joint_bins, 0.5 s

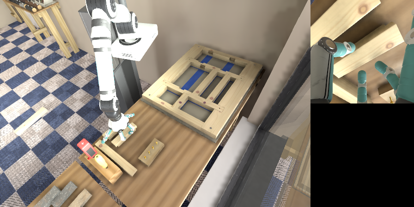R joints 73 46 99 0 35 -53, 222 -519 54, 0 1 -100, 94 -34 0, 52, tips 0 -34 146, 111 -36 131, 20 27 146, -20 27 146, -112 -36 130. Torso joints 732. Base. Camera 663 -887 900, -32 55 -77, 92 37 -11

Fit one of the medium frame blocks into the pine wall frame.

128 134 126 128 124 128 61 128 135 127 128 128 128 124 123 128 132 123 127 129 129 129 128 128 128 128
